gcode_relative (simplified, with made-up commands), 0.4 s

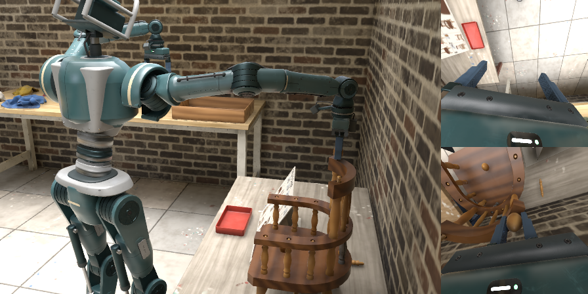R 327 -741 524, 0 0 -100, 96 28 0, 29. L 500 165 667, 0 0 -100, 0 100 0, 110. Base. Camera -906 -1137 965, 78 53 -32, 56 -83 0

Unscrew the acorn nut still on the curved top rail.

T1 G91 G1 X0.7 Y1.5 Z-1.4 A0.2 B0.4 C-38.1 S39.7
